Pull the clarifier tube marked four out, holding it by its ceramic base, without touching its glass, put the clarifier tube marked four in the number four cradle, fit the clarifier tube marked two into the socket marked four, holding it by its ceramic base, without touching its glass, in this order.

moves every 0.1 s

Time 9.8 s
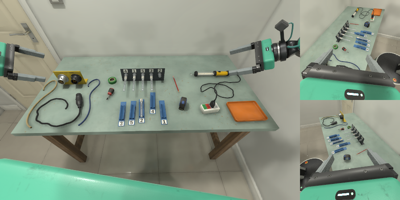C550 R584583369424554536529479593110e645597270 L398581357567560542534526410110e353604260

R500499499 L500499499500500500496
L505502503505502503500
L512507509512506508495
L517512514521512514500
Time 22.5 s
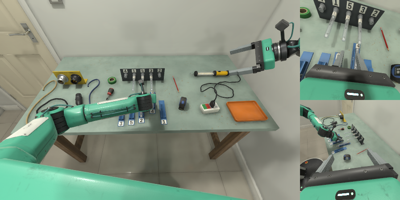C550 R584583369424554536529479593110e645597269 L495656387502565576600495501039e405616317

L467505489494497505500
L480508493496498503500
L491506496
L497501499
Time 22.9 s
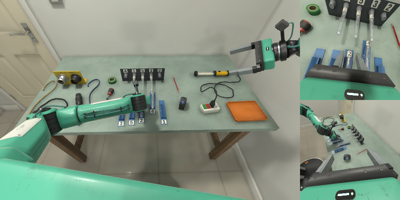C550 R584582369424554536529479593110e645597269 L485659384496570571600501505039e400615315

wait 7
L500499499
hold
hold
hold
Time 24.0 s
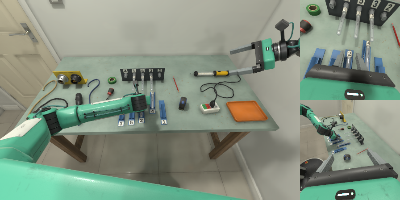C550 R584582369424554536529479593110e645597269 L485659384496570571600501505039e400615315

L500506502500500500496
L500512505500500500492
L500513505
L500512505500499500500
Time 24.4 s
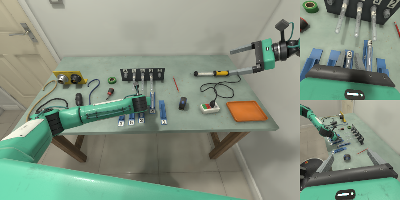C550 R584583369424554536529479593110e645597269 L486664386496570571600501505031e401616315

L500507503
L499502500
hold
hold
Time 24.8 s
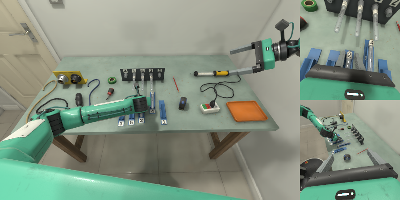C550 R584582369424554536529479593110e645597269 L486665387495570571600501506031e402617315

L499499499500500500479
hold
hold
hold
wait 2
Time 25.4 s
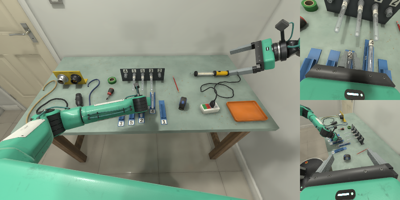C550 R584582369424554536529479593110e645597269 L485665387495571571600501506017e402617315

L500488499
L500477499
L499469500
L497467502
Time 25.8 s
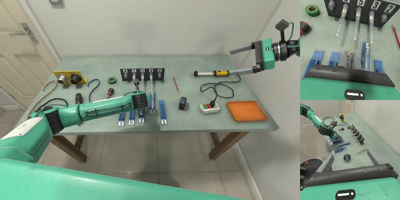C550 R584582369424554536529479593110e645597269 L486657387495570571600501506017e401614316

L489469509
L480476519500501500500
L471486529
L465495536500501500500
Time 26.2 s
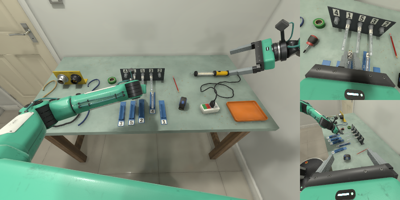C550 R584582369424554536529479593110e645597269 L478647395496571571600501505017e395607318

L463499538
L464499537500501500500
L467502536
L471505535501501500500
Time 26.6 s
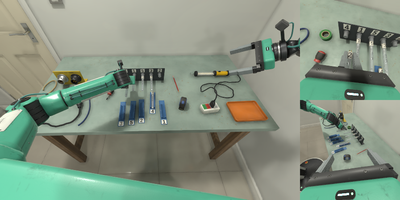C550 R584582369424554536529479593110e645597269 L464647410496571570600501504017e390602317

L482509529
L492513523
L498514518500500500500
L500512514
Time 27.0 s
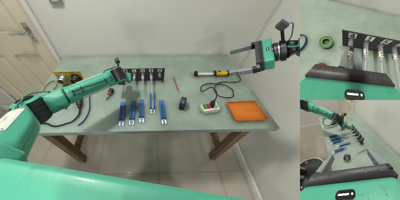C550 R584582369424554536529479593110e645597269 L457653423497571571600501503017e393603319

L500507506
L499502501
hold
hold
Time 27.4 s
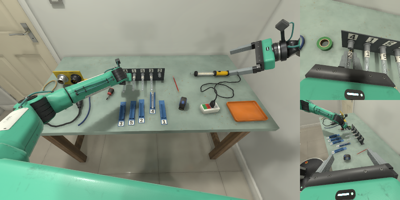C550 R584582369424554536529479593110e645597269 L457655426497571571600501503017e395603320

hold
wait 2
L499498499
L499497500501499500500
L499498501
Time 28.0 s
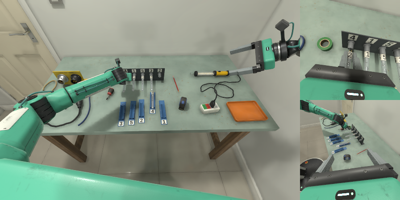C550 R584582369424554536529479593110e645597269 L457654426496570571600501504017e395603320

L499499501
L499499501
L500499502
L500499502
